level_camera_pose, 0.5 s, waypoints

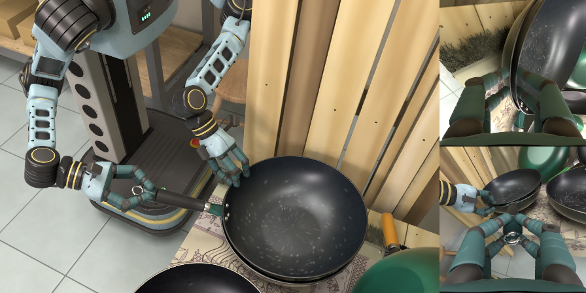R -162 709 493, 94 32 -7, -16 28 -95, 5, tips 20 -10 130, 19 11 131, -19 10 130, -19 -10 130. L 44 761 573, 52 76 -39, 54 -65 -53, 5, tips 19 9 130, 19 -12 131, -19 -11 131, -19 10 130. Camera 860, 0 75 66, 100 0 0
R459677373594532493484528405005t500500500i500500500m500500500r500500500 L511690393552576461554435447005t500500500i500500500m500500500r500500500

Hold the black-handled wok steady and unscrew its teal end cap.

R459677373594532493521425437000t499508497i500486494m500489495r500512494 L511690393553575460554434447000t500489495i499521489m499519491r499477486
